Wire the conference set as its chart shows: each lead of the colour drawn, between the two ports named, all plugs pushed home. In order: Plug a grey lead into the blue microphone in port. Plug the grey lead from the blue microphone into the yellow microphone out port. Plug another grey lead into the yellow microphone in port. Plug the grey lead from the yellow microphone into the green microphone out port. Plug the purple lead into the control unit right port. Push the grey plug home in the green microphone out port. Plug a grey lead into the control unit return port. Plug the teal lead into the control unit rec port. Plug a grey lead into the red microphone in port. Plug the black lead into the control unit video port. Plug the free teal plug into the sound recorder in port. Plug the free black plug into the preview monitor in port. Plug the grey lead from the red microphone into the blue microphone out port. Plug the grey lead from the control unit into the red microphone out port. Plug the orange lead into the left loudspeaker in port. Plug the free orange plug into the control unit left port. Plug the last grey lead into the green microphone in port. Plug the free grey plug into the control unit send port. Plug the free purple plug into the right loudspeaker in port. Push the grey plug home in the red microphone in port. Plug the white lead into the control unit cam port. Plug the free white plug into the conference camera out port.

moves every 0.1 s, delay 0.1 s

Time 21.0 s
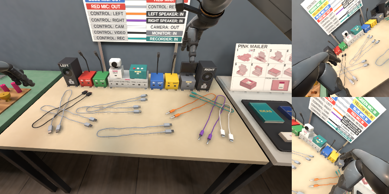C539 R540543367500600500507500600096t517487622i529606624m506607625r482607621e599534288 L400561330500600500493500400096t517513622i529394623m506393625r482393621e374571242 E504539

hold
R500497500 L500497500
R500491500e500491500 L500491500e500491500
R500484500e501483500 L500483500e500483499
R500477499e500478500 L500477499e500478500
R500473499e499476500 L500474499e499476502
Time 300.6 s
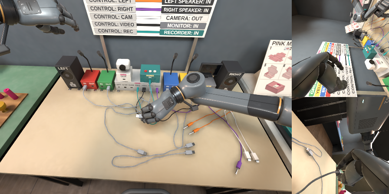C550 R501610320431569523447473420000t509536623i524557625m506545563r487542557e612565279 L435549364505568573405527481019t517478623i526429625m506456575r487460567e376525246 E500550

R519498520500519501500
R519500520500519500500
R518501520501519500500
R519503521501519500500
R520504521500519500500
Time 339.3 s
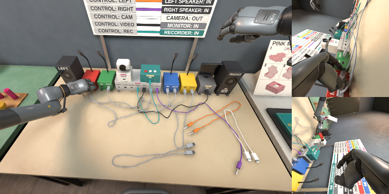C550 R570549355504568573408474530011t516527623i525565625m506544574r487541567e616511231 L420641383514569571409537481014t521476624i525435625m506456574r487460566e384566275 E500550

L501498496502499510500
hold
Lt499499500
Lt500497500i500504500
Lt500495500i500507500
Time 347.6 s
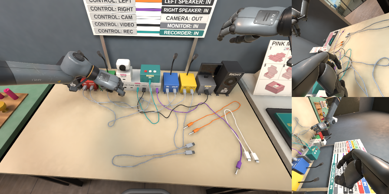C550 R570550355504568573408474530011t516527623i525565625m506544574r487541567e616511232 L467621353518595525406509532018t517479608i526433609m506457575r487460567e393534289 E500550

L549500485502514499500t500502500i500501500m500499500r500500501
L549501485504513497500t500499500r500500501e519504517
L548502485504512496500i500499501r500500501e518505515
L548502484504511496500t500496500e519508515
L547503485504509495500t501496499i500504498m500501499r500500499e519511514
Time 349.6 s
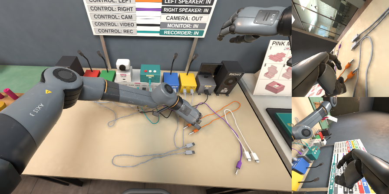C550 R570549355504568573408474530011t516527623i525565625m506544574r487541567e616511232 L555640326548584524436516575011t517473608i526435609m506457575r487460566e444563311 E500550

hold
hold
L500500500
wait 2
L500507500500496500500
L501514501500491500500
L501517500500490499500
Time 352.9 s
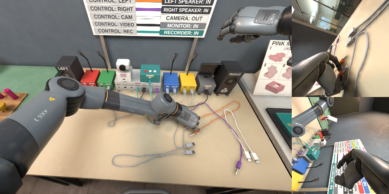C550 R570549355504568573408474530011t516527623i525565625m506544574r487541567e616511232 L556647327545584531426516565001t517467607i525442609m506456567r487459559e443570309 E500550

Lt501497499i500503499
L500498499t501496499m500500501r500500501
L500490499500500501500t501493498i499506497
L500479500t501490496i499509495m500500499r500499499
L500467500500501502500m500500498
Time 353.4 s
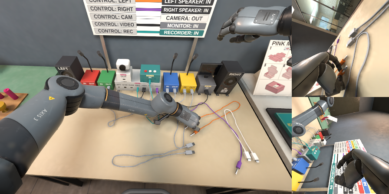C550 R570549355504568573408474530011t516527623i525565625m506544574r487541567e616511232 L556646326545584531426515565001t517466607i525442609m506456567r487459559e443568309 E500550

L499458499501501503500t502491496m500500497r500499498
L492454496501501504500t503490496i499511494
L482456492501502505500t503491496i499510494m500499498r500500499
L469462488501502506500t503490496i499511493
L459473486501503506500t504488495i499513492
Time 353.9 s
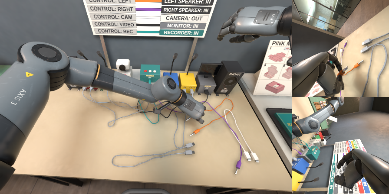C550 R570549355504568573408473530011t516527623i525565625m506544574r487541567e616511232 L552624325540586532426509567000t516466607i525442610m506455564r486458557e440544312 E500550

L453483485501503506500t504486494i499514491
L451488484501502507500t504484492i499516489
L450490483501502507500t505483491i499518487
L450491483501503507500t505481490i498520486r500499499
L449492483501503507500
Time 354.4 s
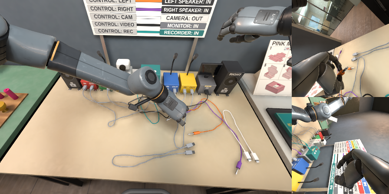C550 R570549355504568573408473530011t516527623i525565625m506544574r487541567e616511232 L527613317531589533428499570000t515465607i525442610m506455563r486458557e423524306 E500550

L449492484502502506500
L450491484502502506500
L449490485501503506500
L449488487501503506500e465489463
L450486489501502506500e461500459
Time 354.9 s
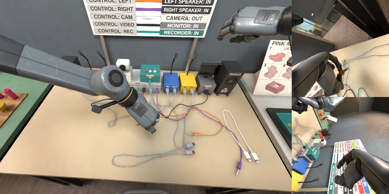C550 R570549355504568573408473530011t516527623i525565625m506544574r487541567e616511232 L499608308524590536432489573000t514465607i525443610m506455563r486457556e405512290 E500550

L450484493501502506500e459510455
L449481496501502505500e462518452
L449480498500501505500e466520450
L449480499500501505500
L449479500501502505500
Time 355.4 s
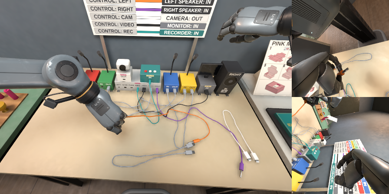C550 R570549355504568573408474530011t516527623i525565625m506544574r487541567e616511232 L472598305518591538436482574000t514465607i525443610m506455563r486457556e383518264 E500550

L450478500501502505500
L450479499501501505500
L450479499501501505500
L449479500500502505500t508482490i499519485
L449478500500502504500
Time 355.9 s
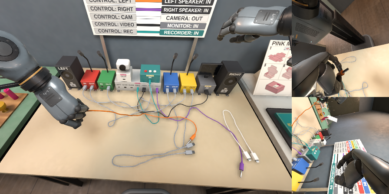C550 R570549355504568573408473530011t516527623i525565625m506544574r487541567e616511232 L445586305513591540439475576000t514465607i525443610m506455563r486457556e376527239 E500550

L450478499501502504500
L449478499501501504500e501512481
L449478499501501504500e501511486
L449479499501502504500e501508490
L449479499500502504500
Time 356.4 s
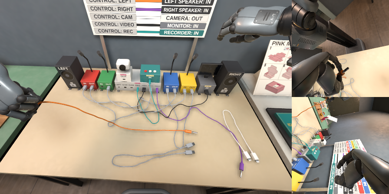C550 R570549355504568573408473530011t516527623i525565625m506544574r487541567e616511232 L418574304509590542443470577000t514465607i525443610m506455563r486457556e375533226 E500550

L449479500500501504500
L448482502501502504500
L447487504502503504500
L447494507502505505500
L447501510501506505500e498496513
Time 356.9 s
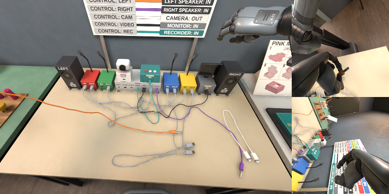C550 R570549355504568573408473530011t516527623i525565625m506544574r487541567e616511232 L391564305506590544448466578000t514465607i525443610m506455563r486457556e376533224 E500550

L453514513500507503500
L462527515499508501500
L480541512497508498500
L499549509496508496500
L510551508495507494500
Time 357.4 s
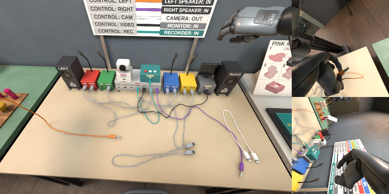C550 R570549355504568573408474530011t516527623i525565625m506544574r487541567e616511232 L371575311512590541460466585000t514465607i525443610m506455563r486457556e375530232 E500550

L513551507494506492500t508481490i498520484
L513553507493506491500
L512553508492506491500
L513553508490506489500e503506546
L514553507489506488500
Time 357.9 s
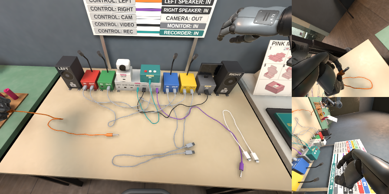C550 R570549355504568573408474530011t516527623i525565625m506544574r487541567e616511232 L378603315530591527467483593000t515465607i525443610m506455563r486457556e376526247 E500550

L514555507488506488500
L512552508489506489500
L508551506490506491500
L503549505492504493500
L496541503496502496500
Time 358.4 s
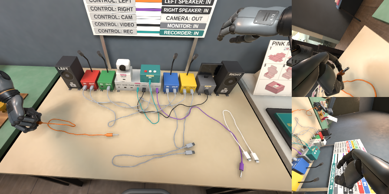C550 R570550355504568573408474530011t516527623i525565625m506544574r487541567e616511232 L385631317551586503477511597000t515465607i525443610m506455563r486457556e382542275 E500550

L490533500499501499500
L489525499
L490519499
L492512500t508483491i499519485
L495508500t507487494i499515488m500500499
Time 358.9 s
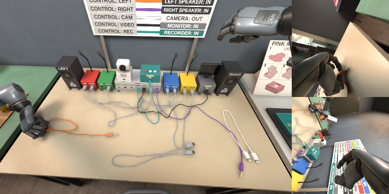C550 R570549355504568573408474530011t516527623i525565625m506544574r487541567e616511232 L381647318555584498479516596000t515465607i525443610m506455563r486457556e388561283 E500550

Lt507488495i499514490
L497506500t507486493i499516488
L497506500t507483492i499517487
Lt507481491i499519486m500500501
Lt507480490
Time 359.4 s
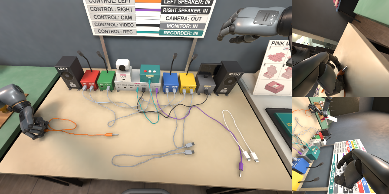C550 R570550355504568573408473530011t516527623i525565625m506544574r487541567e616511232 L379648318554584499479515597001t517466607i525443608m506455562r486457556e388563284 E500550

Lt505485493i499515490
Lt502495498i500506497m500500499
Lt500501500i500499500m500500499
Lt500502500
Lt500502500i500498500
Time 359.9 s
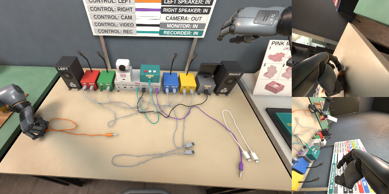C550 R570550355504568573408473530011t516527623i525565625m506544574r487541567e616511232 L379648318554584499479515597003t517468607i525442608m506455563r486457556e388563284 E500550

Lt500502500i500497501
Lt501505501i501492502m500501502r500501502
Lt501508501i501489503m500501506r500502505
Lt501509501i501488503m500501508r500503506
Lt502508501i501489503m500501507r500502507
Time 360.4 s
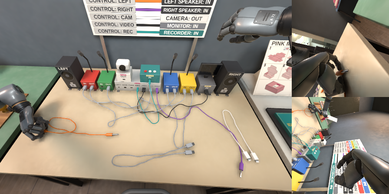C550 R570549355504568573408473530011t516527623i525565625m506544574r487541567e616511232 L379649318554584499479515597010t516473607i525437607m506456566r487458559e389563284 E500550

L500503499t503506502i501491503m500500506r500501505
L500494499t502502501i500496502m500500505r500500504
L500484499500499500500t502499500i500502500m500500503
L499473499502494499500t501490497i499512496m500500499r500500499e487469489
L500467498505489499500t501483494i498518492m500500497r500500497e483461482
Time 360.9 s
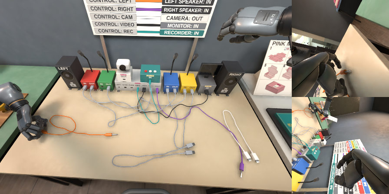C550 R570549355504568573408474530011t516527623i525565625m506544574r487541567e617511231 L380644318554584500477515596016t518477607i526431609m506456575r487460566e387559282 E500550

L501470497506485500500t499498501i500501501m500500501r500500501e482465472
L500477497507483500500t499499501i500500502m500500501r500500501e483474469
L499481498507483500500t499507503i501492505m500500502r500500502
L500482498507483500500r500500501
L501483498507483501500
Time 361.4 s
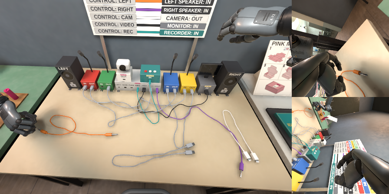C550 R570549355504568573408474530011t516527623i525565625m506544574r487541567e616511232 L380631318549583526450503587007t517470607i525437608m506456574r487460566e378542268 E500550

L501483498507482502500
L501484497506482502500i500499500
L501486498506482502500
L501489498506482502500
L501491498505482502500
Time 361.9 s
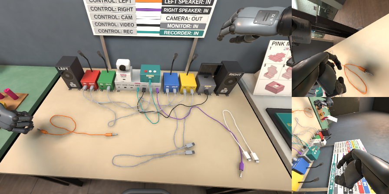C550 R570550355504568573408474530011t516527623i525565625m506544574r487541567e616511232 L380622318532580550424490565011t517472607i526434609m506456575r487460567e375532248 E500550

L501493498504483503500
L502494499504483503500
L502496499504482503500
L502499499503481503500
L502500499502481503500
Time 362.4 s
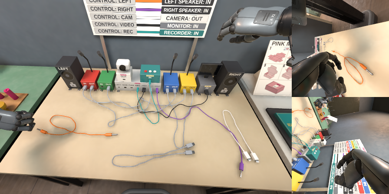C550 R570550355504568573408474530011t516527623i525565625m506544574r487541567e616511232 L380619318507577563408481535011t517472607i526434609m506456575r487460567e376527232 E500550

L502500499502482502500e505498478
L502501499502482502500
L502501500501482502500
L501503500501481502500
L502504501501481501500
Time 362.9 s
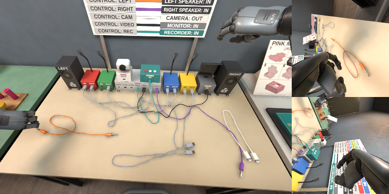C550 R570549355504568573408474530011t516527623i525565625m506544574r487541567e616511232 L380620318481575563403475500011t517472607i526434609m506456575r487460567e378525222 E500550

L502504501500481500500
L502504501500482500500
L501505500500482500500
L501506500500482499500
L501506501501481498500
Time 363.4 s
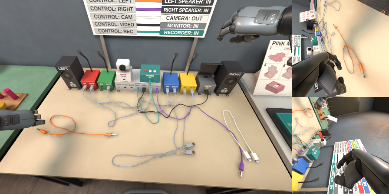C550 R570549355504568573408474530011t516527623i525565625m506544574r487541567e616511232 L380623318459575552409474466011t517472607i526434609m506456575r487460567e379524220 E500550

L501507502501481498500
L500507501501482497500
L501507501501482497500
L501507501502482497500
L501507501502482496500e497508506
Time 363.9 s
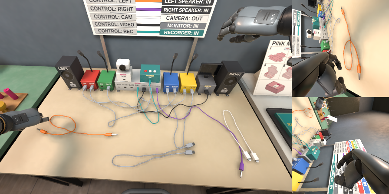C550 R570549355504568573408474530011t516527623i525565625m506544574r487541567e616511232 L380627319447577536426479436011t517472607i526434609m506456575r487460567e378528219 E500550

L500507501503482496500e497503511
L499508501503482496500e496499511
L500507502504482496500e496499514
L500507501504482495500e497499517
L500507500505483495500e497496516
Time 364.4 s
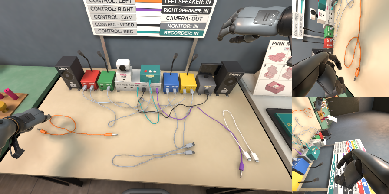C550 R570550355504568573408474530011t516527623i525565625m506544574r487541567e616511232 L380631319443579521452488413011t517472607i526434609m506456575r487460567e376530225 E500550

L500507501505483496500e497497518
L500507501506483496500e498500520
L501508501506482496500e497502520
L501508500506483497500
L500507500507483497500
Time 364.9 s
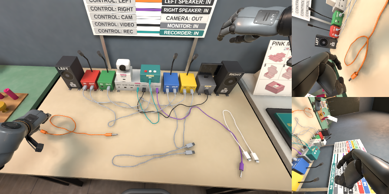C550 R570549355504568573408474530011t516527623i525565625m506544574r487541567e616511232 L380635319444582510482500402011t517472607i526434609m506456575r487460567e375529235 E500550

L500508499507483497500
L500508500507483498500e497510518
L500507500507484499500
L500507498506485499500
L500503501504490500500
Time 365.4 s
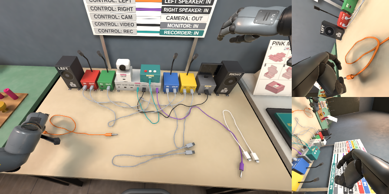C550 R570549355504568573408474530011t516527623i525565625m506544574r487541567e616511232 L380639318446584503514513402011t517472607i526434609m506456575r487460567e374533244 E500550

L500502500
L500501500500499500500
L500500499
hold
hold
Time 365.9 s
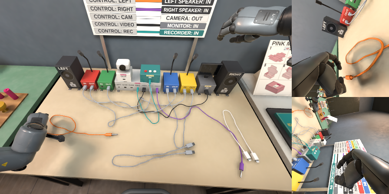C550 R570549355504568573408474530011t516527623i525565625m506544574r487541567e616511232 L380640318446584502521515403011t517472607i526434609m506456575r487460567e374535248 E500550

hold
L500492500
L500483500
L500475499
L500470499
L500468499
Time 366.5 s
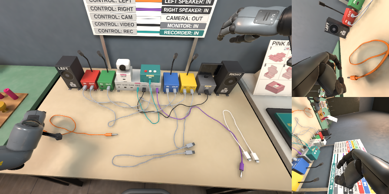C550 R570549355504568573408474530011t516527623i525565625m506544574r487541567e616511232 L380634318445584502521515403011t517472607i526434609m506456575r487460567e374532243 E500550

L500469500
L500472500
L500477500
L500487499
hold
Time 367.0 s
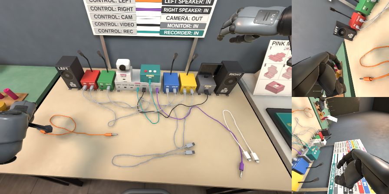C550 R570549355504568573408474530011t516527623i525565625m506544574r487541567e616511232 L380618318445584502520516403011t517472607i526434609m506456575r487460567e376526231 E500550

hold
hold
hold
hold
L500500501
L502500502500501501500
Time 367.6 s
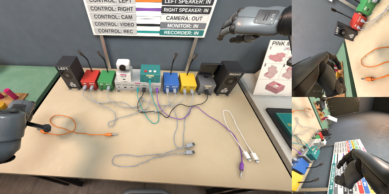C550 R570549355504568573408474530011t516527623i525565625m506544574r487541567e616511232 L380617318445584502521516403011t517472607i526434609m506456575r487460567e376525230 E500550

L504501504499503501500
L507503507499506502500
L509504509499507503500
L512506511498509503500
L516508512498511502500
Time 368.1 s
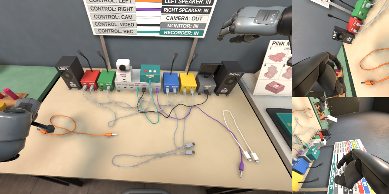C550 R570549355504568573408474530011t516527623i525565625m506544574r487541567e616511232 L383618322443582506511515402011t517472607i526434609m506456575r487460567e376527233 E500550

L519510512498512502500
L523512513498513502500
L527513513499513502500
L530515513500514501500e495517516
L532516512500514499500e496523512
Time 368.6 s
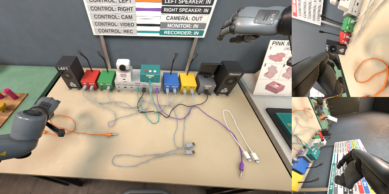C550 R570549355504568573408474530011t516527623i525565625m506544574r487541567e616511232 L395624329442580517487511401011t517473607i526434609m506456575r487460567e374531243 E500550

L538520510500515498500e495530510
L538519509501514498500e496534508
L533516507502512497500e497532502
Re500500500 L529514506502510497500e498531498
L524512503503508496500e500533494
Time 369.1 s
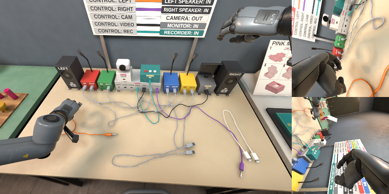C550 R570549355504568573408474530011t516527623i525565625m506544574r487541567e616511232 L414634334450581531464513408011t517473607i526434609m506456575r487460567e372546247 E500550

L517509502504505496500e500531488
L510508501504503497500e501532482
L502507500504501498500e503532478
L493505498504498499500e504528474
L485504495504496501500e505525470
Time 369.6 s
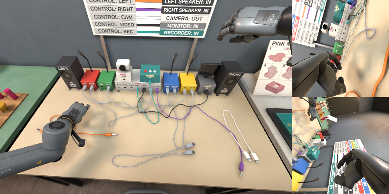C550 R570549355504568573408474530011t516527623i525565625m506544574r487541567e616511232 L420638335457581539459521411011t517473607i526434609m506456575r487460567e373563240 E500550

L478504493504495502500e507522468
L471504491504494503500e508518466
L467503488503493504500e509514467
L463503485502492505500e510511467
L462502483501492506500e510508469
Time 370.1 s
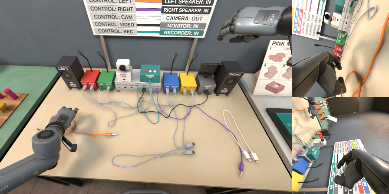C550 R570549355504568573408474530011t516527623i525565625m506544574r487541567e616511232 L405640330449577539468525409011t517473607i526434609m506456575r487460567e376574223 E500550

L462502482500492506500e510505471
L465501482500493506500e509502475
L469501482500494506500e508500478
L473501484499495505500e508501482
L479500487499496504500e506500486
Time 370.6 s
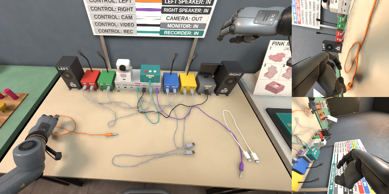C550 R570550355504568573408474530011t516527623i525565625m506544574r487541567e616511232 L385640321437570532477523405011t517473607i526434609m506456575r487460567e381576207 E500550

L485499490500496503500e504500490
L491499494500497502500e503501494
L497499498
hold
hold
L499507502500501500500
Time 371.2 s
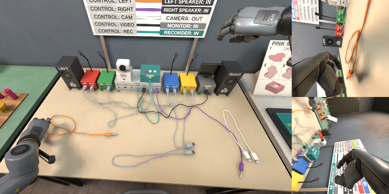C550 R570549355504568573408474530011t516527623i525565625m506544574r487541567e616511232 L380640317433568529481521404011t517473607i526434609m506456575r487460567e383576202 E500550

L498513503
L498515503500501500500
L499514503
L500512502
L500509500
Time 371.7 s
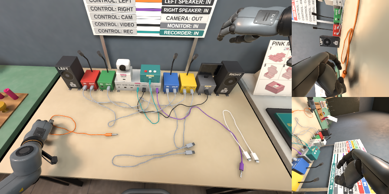C550 R570549355504568573408474530011t516527623i525565625m506544574r487541567e616511232 L379646318433568530479521405011t517473607i526434609m506456575r487460567e385580204 E500550

L500507500
L500505500
Lt501501501
hold
L499504500t502498501i500503500
Lt501496501i499505500
